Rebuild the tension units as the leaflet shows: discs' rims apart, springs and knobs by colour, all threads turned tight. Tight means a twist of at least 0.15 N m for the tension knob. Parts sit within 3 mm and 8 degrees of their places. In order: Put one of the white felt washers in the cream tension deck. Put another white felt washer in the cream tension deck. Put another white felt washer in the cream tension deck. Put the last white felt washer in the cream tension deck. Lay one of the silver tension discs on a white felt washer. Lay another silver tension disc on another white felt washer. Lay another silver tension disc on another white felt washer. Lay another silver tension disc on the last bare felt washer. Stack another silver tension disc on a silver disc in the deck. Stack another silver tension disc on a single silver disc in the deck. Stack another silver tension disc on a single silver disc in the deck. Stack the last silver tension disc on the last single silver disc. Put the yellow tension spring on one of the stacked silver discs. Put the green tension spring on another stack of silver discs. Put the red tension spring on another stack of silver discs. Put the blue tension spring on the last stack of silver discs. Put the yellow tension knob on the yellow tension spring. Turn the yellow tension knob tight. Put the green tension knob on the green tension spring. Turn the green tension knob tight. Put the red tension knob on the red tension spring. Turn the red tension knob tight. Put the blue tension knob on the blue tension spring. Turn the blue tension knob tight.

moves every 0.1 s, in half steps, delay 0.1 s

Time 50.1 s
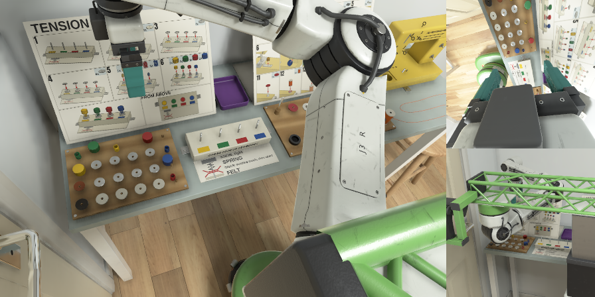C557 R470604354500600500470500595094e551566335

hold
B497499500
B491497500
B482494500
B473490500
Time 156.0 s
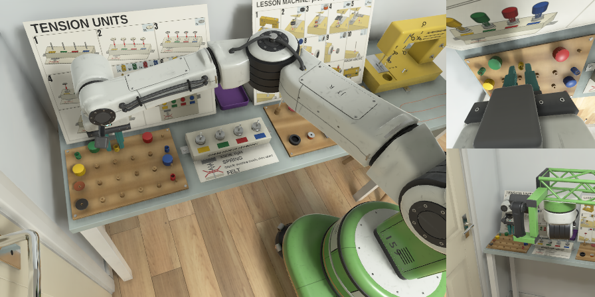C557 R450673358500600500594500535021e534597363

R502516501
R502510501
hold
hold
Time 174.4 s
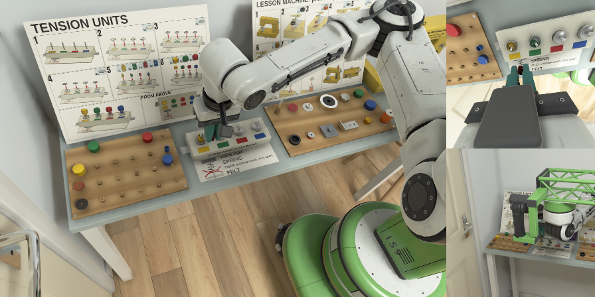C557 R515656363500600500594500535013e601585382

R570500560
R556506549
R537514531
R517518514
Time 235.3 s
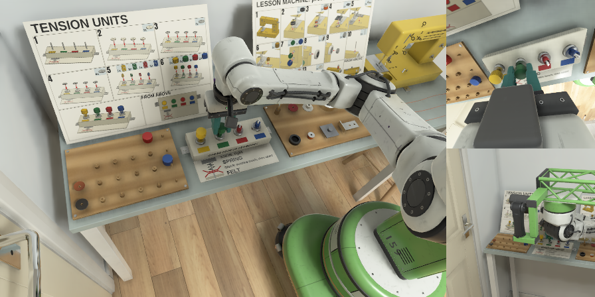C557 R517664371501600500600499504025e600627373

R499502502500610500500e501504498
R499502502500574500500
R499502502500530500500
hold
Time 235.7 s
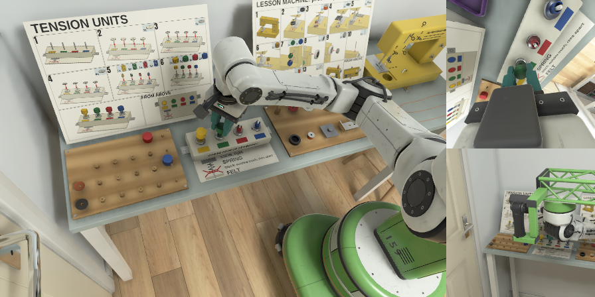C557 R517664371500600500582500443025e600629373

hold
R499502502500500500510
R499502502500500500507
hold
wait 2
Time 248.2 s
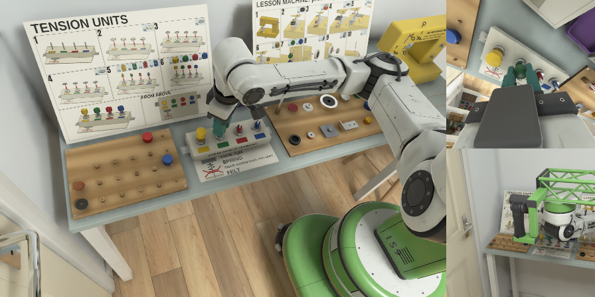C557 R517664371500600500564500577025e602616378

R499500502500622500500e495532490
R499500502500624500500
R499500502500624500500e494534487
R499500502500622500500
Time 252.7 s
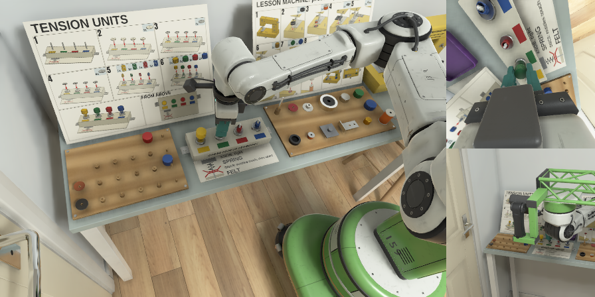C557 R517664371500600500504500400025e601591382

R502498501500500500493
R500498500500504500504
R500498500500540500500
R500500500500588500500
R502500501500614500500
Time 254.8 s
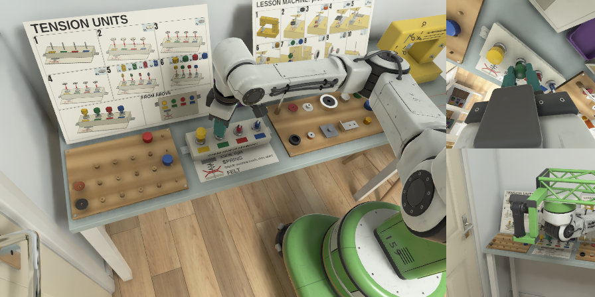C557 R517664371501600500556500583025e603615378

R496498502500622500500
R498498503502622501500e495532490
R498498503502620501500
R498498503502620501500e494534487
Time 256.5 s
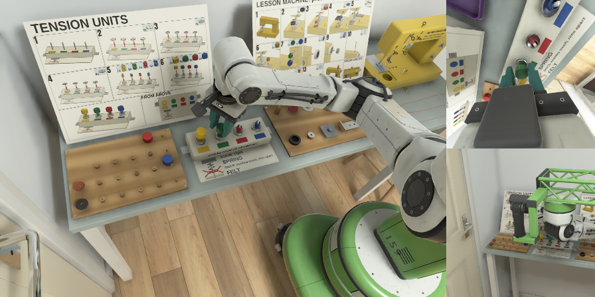C557 R517664371500600500582500443032e600628373

R500500500502412501500
R503498499500386500500
R503498499500380500500e507462514
R500500500500380500500
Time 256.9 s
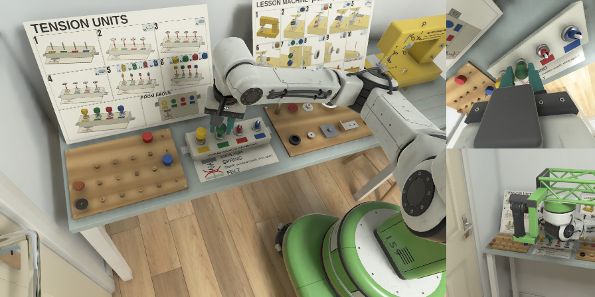C557 R517664371500600500599500514032e602620376

R500500500500380500500
R500500500500380500500e502464511
R500498500500380500500
R500498500500380500500
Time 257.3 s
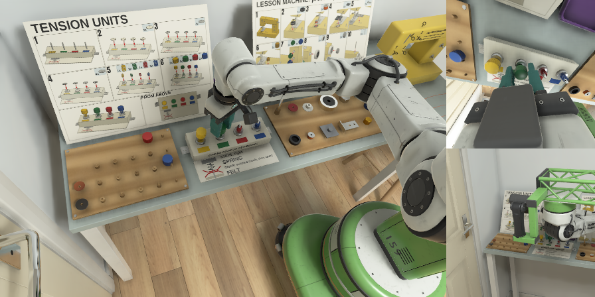C557 R517664371500600500551500586032e603613379

R501500498500380500500e502468508
R500500500500380500500
R500498500500380500500
R500498500500380500500
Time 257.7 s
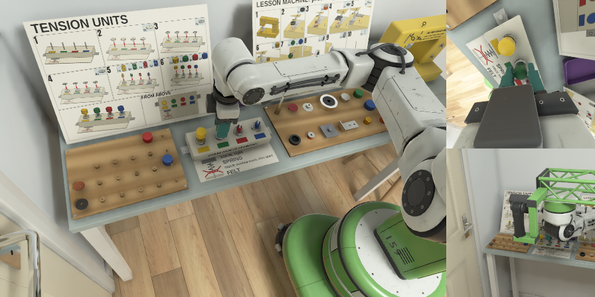C557 R517664371500600500465500594032e603607380

R500500500500380500500e503470507
R500500500500380500500
R500498500500380500500
R501498498500380500500e502474504
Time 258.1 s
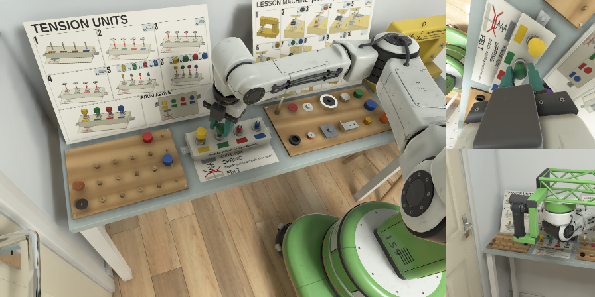C557 R517664371500600500405500531032e602601381

R500500500499380502500
R500500500500380500500
R500500500500380500500
R500498500500380500500e501474503
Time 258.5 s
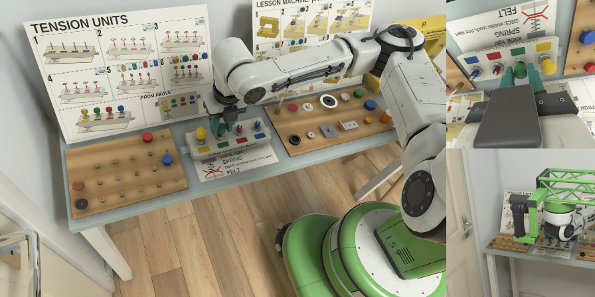C557 R517664371500600500417500445032e602597382

R500498500499382502500
R500500500500380500500
R500500500500382500493
R500498500500420500500e499480502
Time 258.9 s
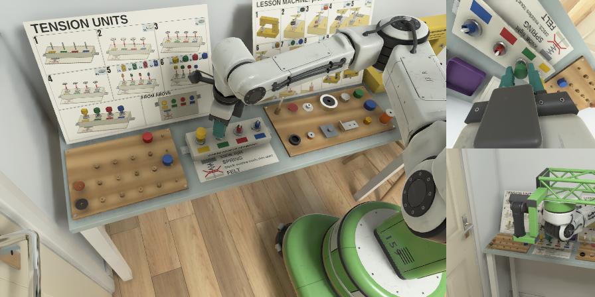C557 R517664371500600500490500401032e601592382

R502498501500468500500
R500500500
R502500501500500500493
hold
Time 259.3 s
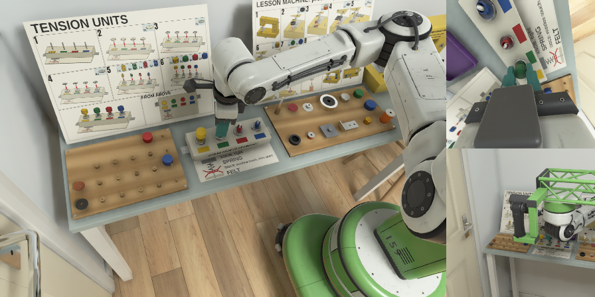C557 R517664371500600500504500400025e601591382

R502500501500504500500
R502500501500540500500
R500500500500588500500
R500500500500614500500
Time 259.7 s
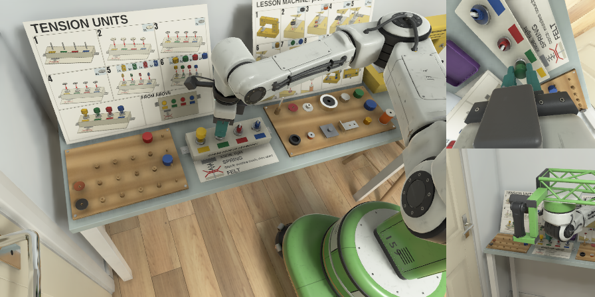C557 R517664371500600500473500404025e601592382

R500500500500620500500
R500500500500620500500e504520498
R500500500500620500500
R500500500500620500500
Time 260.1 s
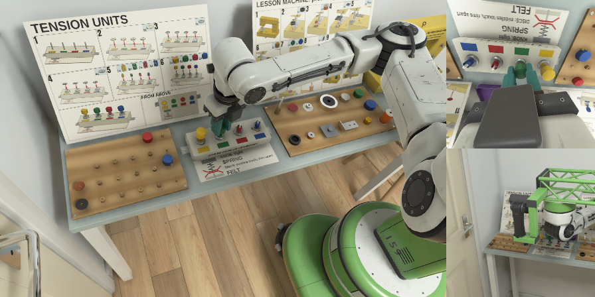C557 R517664371500600500408500460025e602597382

R500500500500620500500e504518498
R500500500500620500500
R498500499500620500500
R498500499500620500500
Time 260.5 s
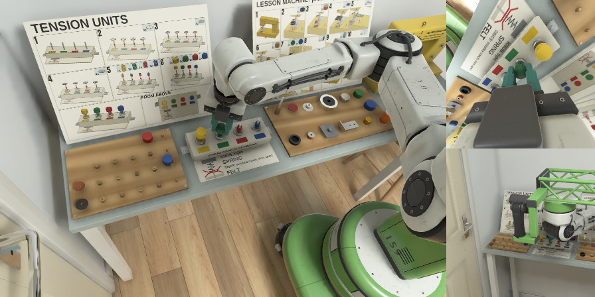C557 R517664371500600500412500547025e603602381

R498500499500620500500e498522496
R497500501500620500500
R497500501500618500500
R497500501500620500500e497530493
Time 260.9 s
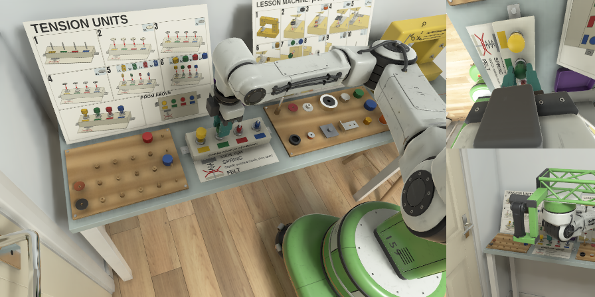C557 R517664371500600500481500598025e603608380

R497500501500620500500
R497500501500620500500e497528493
R497500501500620500500
R496500502500614500500e498514496
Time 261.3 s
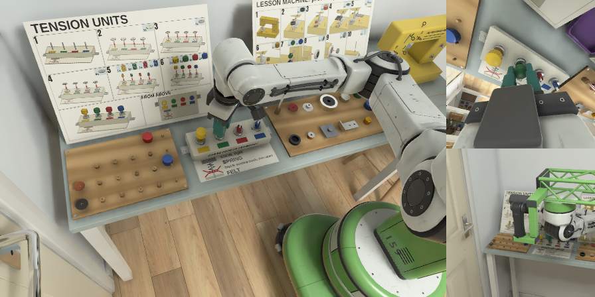C557 R517664371501600500564500577025e603614378

R496500502500604500500e501490503
R498500503500594500500
R498500503502588501500e499510497
R500500500501580503504
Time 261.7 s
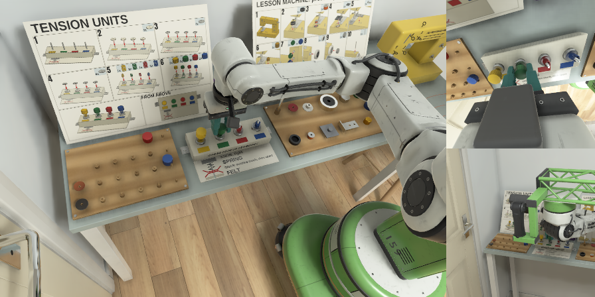C557 R517664371501600500599499517026e602615378

R498500499500574500500e501492503
R498500499500568500500e498480506
R498500499500566500500
R498500499499562502500
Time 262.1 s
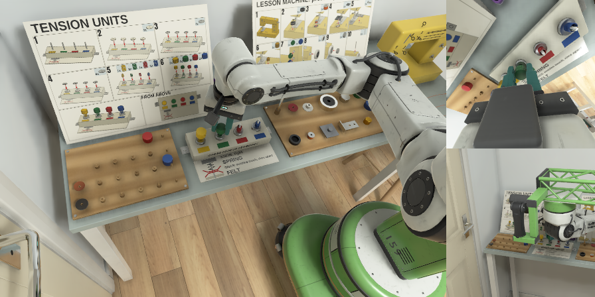C557 R517664372501600500594500466026e603614378

R498500499499556502500e498512496
R497500501500538500500
hold
hold
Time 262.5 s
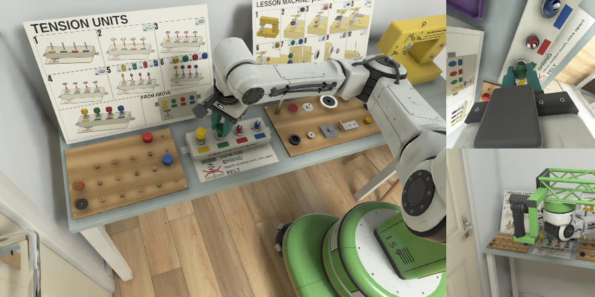C557 R517664371500600500582500442026e603615378

R497500501500500500510
R497500501500500500509
hold
hold
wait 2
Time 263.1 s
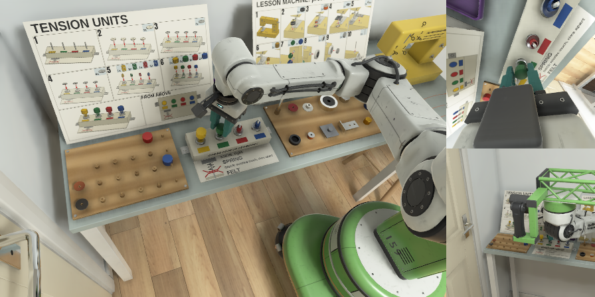C557 R517665371500600500582500442035e602615378

hold
hold
R501486498
R498472499500498500500
R484464499500490500500
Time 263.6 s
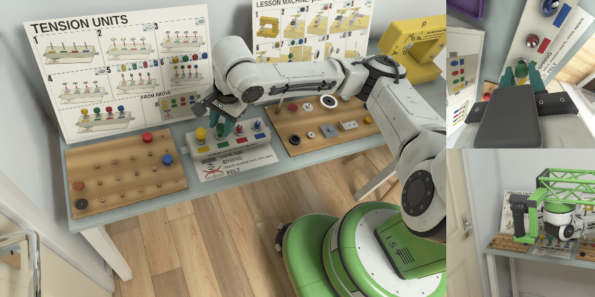C557 R517662371500600500582500443035e602614378

R463466498500480500500
R437480494500464500500
R417494496500452500500e418478509
R403502494500444500500e407478504
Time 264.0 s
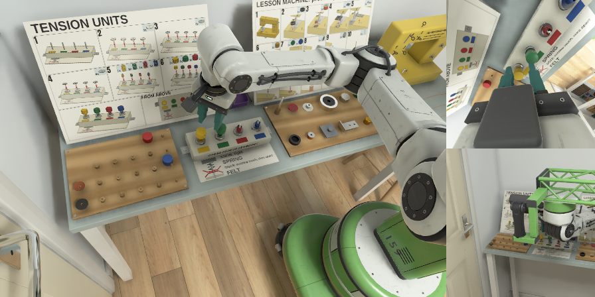C557 R504657371501600500593499464035e589609380

R400504492501442503500e404480497
R397504493501442503500
R399506494502442501500
R405516493500444500500
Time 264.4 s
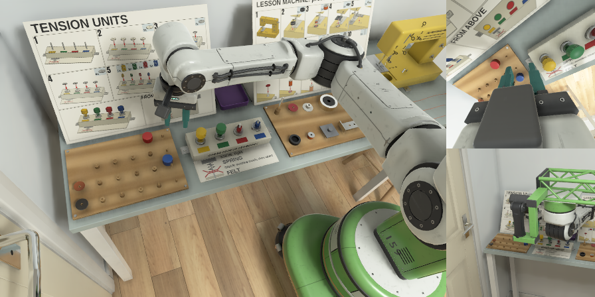C557 R483658369501600500600499507035e568606378

R413528494499450502500e420496476
R440542497501466503500
R465550499502480501500
R486544500502490501500
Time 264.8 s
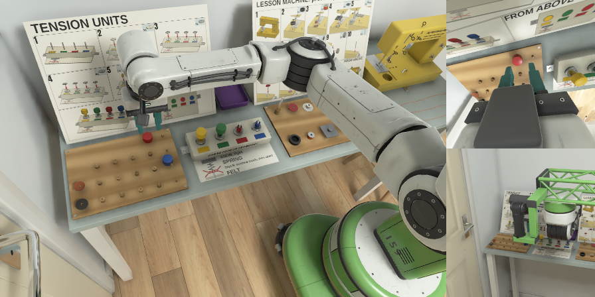C557 R469667368501600500594499534035e555607374

R494528501
R500512500
R500504500
hold
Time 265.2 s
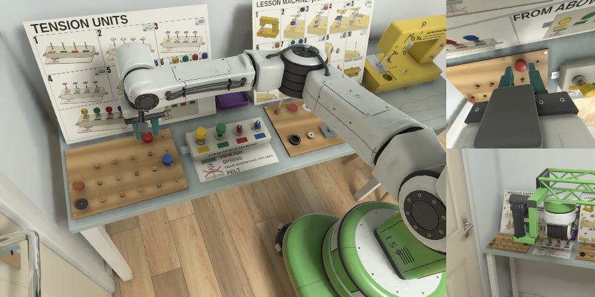C557 R468671368500600500594500535035e554609373

hold
hold
R500512500
R502526501
R502530501
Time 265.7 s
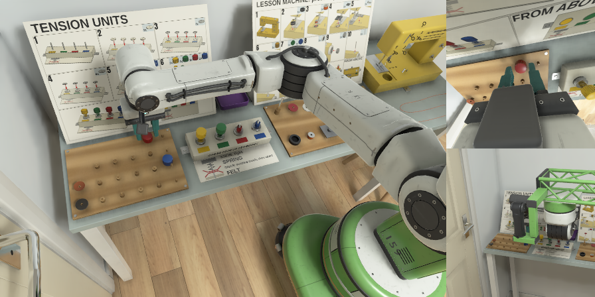C557 R468673368500600500594500535035e554611373

R500524500
R498514499
hold
hold
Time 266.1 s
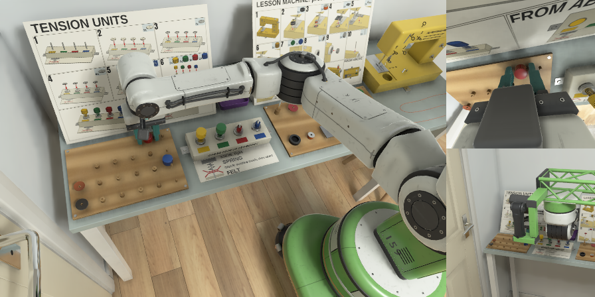C557 R468677368500600500594500535035e554613372

R503500499500500500493
hold
hold
hold
R500498500500500500493
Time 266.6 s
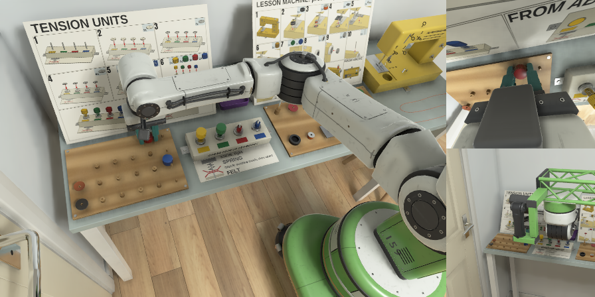C557 R469677368500600500594500535028e555613372

hold
hold
R500500500
R500500500500500500493e499492502
R500500500500500500504
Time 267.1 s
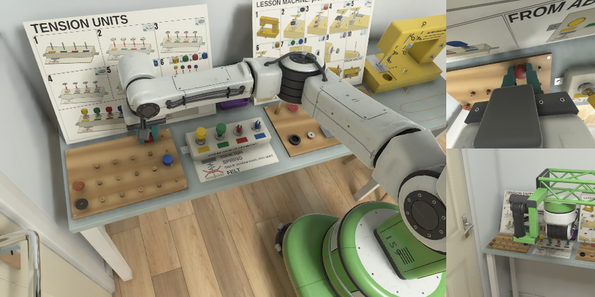C557 R469677368500600500594500535025e554612372

hold
hold
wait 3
R500484500
R500466500
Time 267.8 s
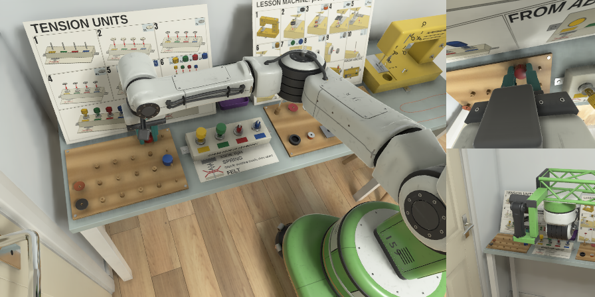C557 R469676368500600500594500535025e554611372

R502440501500498500500
R506422499498492499500
R513424502500476500500e512456515
R522444503500456500500e521460516
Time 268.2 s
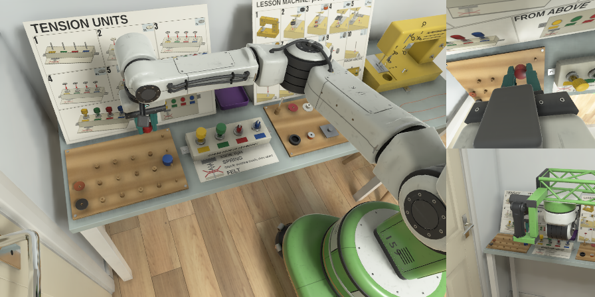C557 R470661368500600501590500543025e556604375

R531466504498436499500e526474515
R540484505498422499500e538488515
R544496505500414500500e542490516
R543498507500412500500e543490514
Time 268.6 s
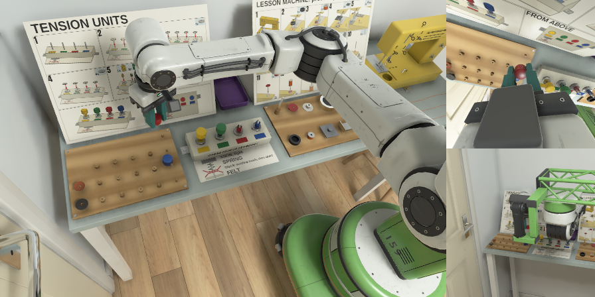C557 R478657369500600500555500584025e564600378

R543498507500412500500e540492512
R544498505500412500500e543492511
R544498505500412500500e541490510
R544498505500412500500e544488510
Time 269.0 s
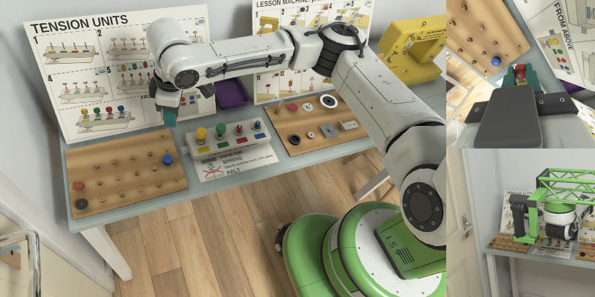C557 R487656370500600500492500600025e573598381

R544498505500412500500
R544498505501412498500
R544498505501412498500
R544498505500412500500e543490504
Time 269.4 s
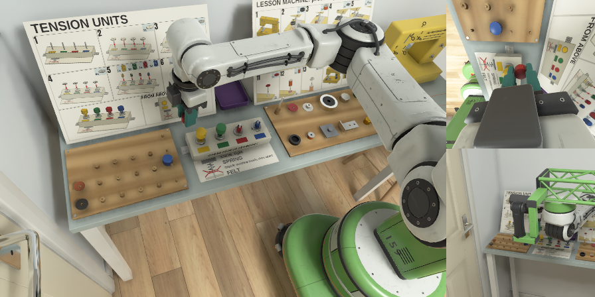C557 R497656372500600500433500574025e582597382

R543498507500412500500e546488503
R543498507500410500500e544486502
R544498505498410499500e542488501
R544496505498412499500e543492500
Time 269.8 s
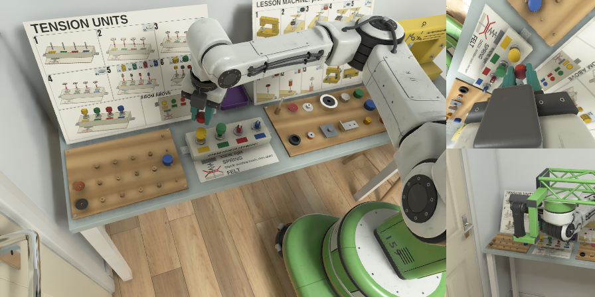C557 R506656373500600500401500516025e592594383

R544498505500412500500e542490499
R544498505500412500500e544486498
R544498505500412500500e545490496
R543496507500412500500e547492495
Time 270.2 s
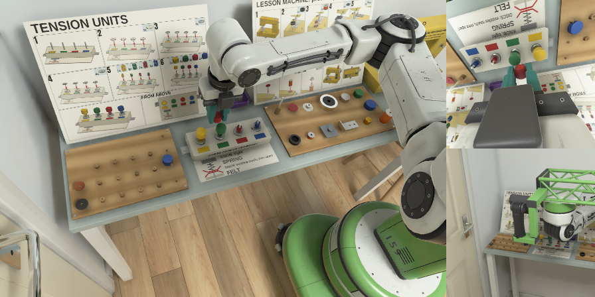C557 R516655374500600500412500453025e601592382

R543498507500412500500e545492493
R544498505500412500500e543490492
R543498504500416500500e542490491
R538500504500422500500e542490491
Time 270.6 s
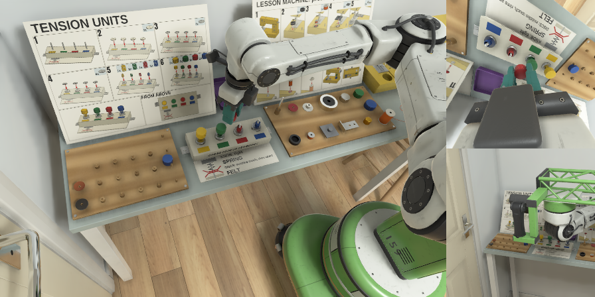C557 R525655375500600500458500409025e611590381

R531510504500436500500e529500493
R522520503498454499500e518508495
R512522503498474499500
R506522502500488500500
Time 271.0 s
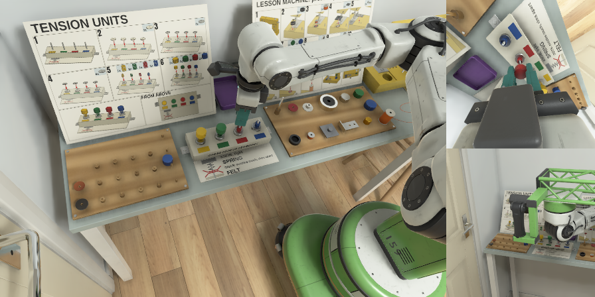C557 R530659376501600500493500400025e616591379

R502512501
hold
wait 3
R499508497
R499516497
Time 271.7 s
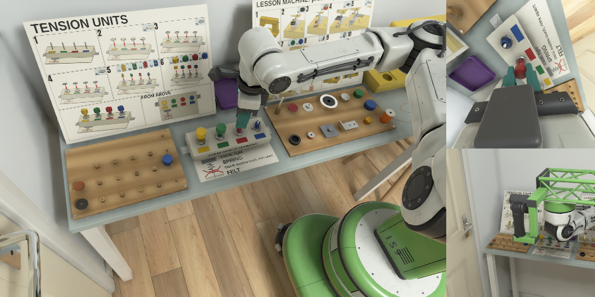C557 R530660376500600500495500400025e616592379

R498518499
R500516500
R500510500
hold
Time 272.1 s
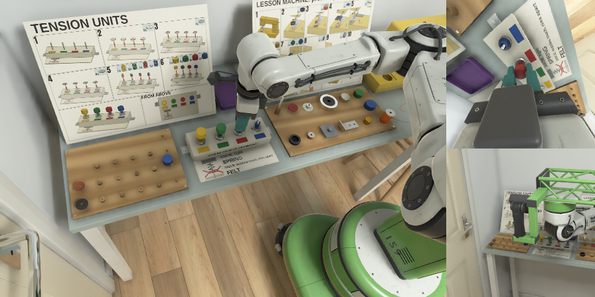C557 R530664376500600500495500400025e616594379

hold
R501504498500550500500
R501504498500600500500
R501504498500618500500
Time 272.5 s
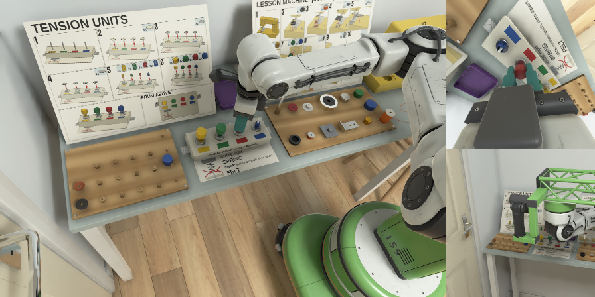C557 R530664376500600500460500408025e616597379

R501504498500620500500e502522497
R501504498500622500500
R501504498500622500500
R501504498500622500500
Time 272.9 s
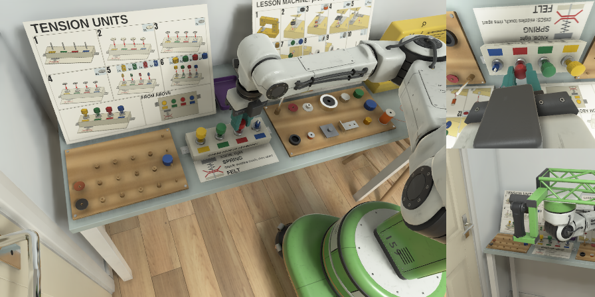C557 R530664376500600500404500473025e616602378

R499504497500622500500e501526496
R499504497500622500500
R498504499500620500500
R498504499499620502500
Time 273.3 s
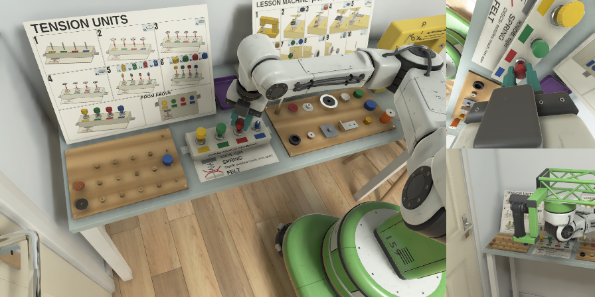C557 R530664376501600501419500558025e616607377

R498504499499622502500
R498504499499622502500e498530492
R498504499500622500500
R498504499500622500500
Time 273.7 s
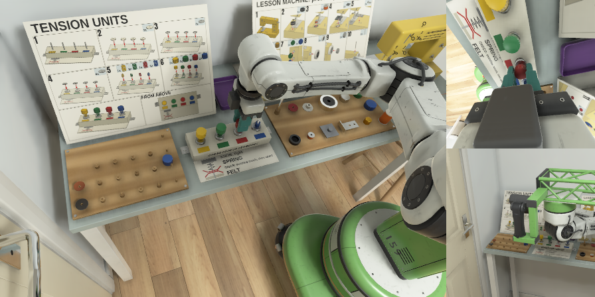C557 R531664376500600500495500600025e616614375

R498504499499622502500
R498504499499620502500e496536488
R498504499500622500500
R498504499500622500500
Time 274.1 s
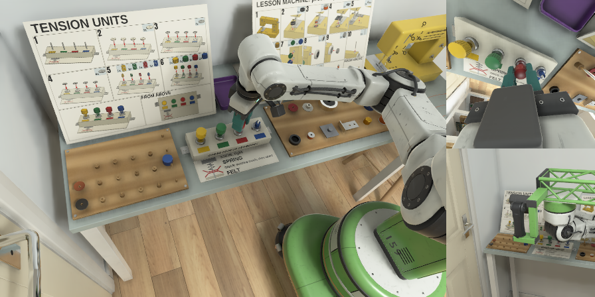C557 R531664376500600500574499567025e615622373

R497504501499620502500e491540485
R499502502500616500500
R499502502500614500500e498508496
R500502500500616500500e501504498
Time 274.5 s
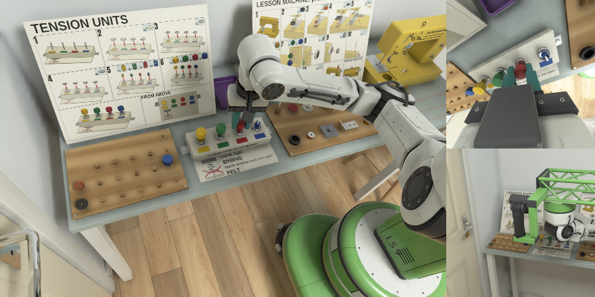C557 R530664376500600500599500487025e613627371

R500504500500616500500
R500502500500580500500
R500502500500534500500
hold
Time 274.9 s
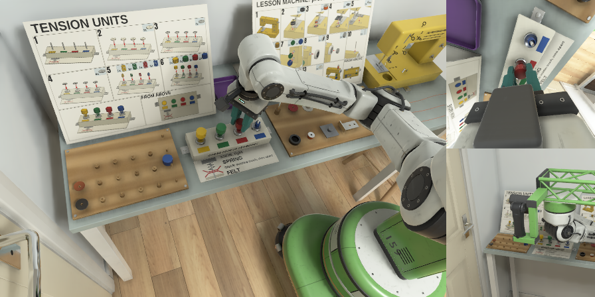C557 R530664376500600500576500435025e612631369

hold
R500502500500500500510
R500502500500500500507
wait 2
R500502500500498500500
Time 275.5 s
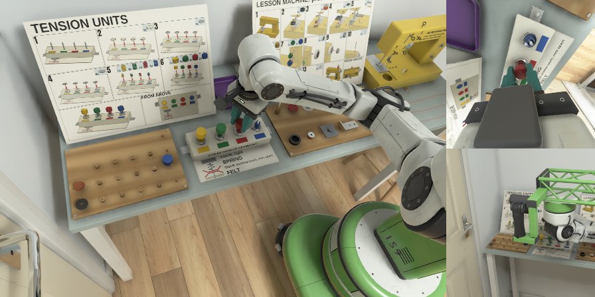C557 R530664376500600500576500435035e612631369

R500500500500460500500e507480507
R500498500500412500500
R502498501500388500500e513460516
R500500500499382502500
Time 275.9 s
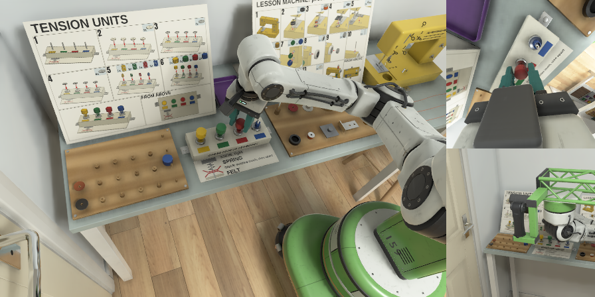C557 R530664376501600500596500472032e614626371

R500498500499380502500e510462514
R500498500500380500500
R500500500502380501500e508462513
R500500500500380500500
